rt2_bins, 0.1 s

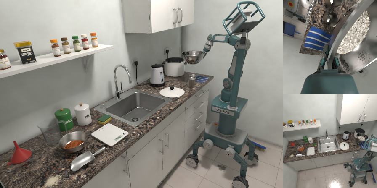R 350 -96 1199, 31 22 -93, 77 52 38, 5. Base. Camera -421 1752 1704, 61 -67 -42, -76 -64 -7

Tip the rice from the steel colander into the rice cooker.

0 128 128 128 128 128 128 255 128 121 128
